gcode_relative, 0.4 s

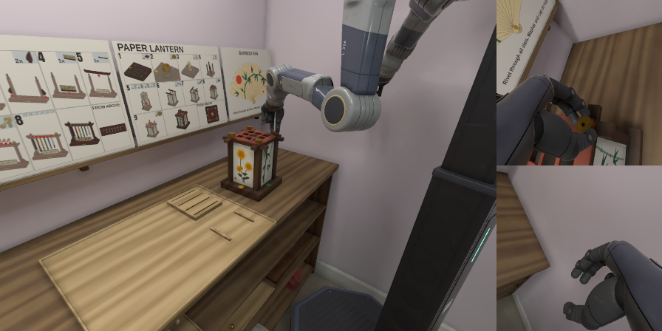R 304 -198 327, 0 0 -100, 83 -56 0, 34, tips 15 23 125, 24 71 126, 6 71 125, -10 40 67, -21 39 60. L 457 115 230, 0 0 -100, -86 51 0, 15, tips 21 -31 124, 25 -62 125, 6 -60 124, -10 -41 57, -21 -40 52. Base. Camera -255 693 498, 76 -49 -41, -53 -85 3

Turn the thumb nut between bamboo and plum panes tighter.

T1 G91 G1 X-0.4 Y-0.3 Z0.0 A0.0 B0.0 C0.0 S33.8
T2 G91 G1 X-0.6 Y-0.3 Z-0.1 A0.0 B0.1 C-0.3 S0.5
T2 M100 (thumb) -1.6 -0.9 -1.1
T2 M100 (middle) -0.5 1.1 -0.6
T2 M100 (ring) -0.9 -0.9 -0.7
T2 M100 (little) -0.4 -1.1 -1.2
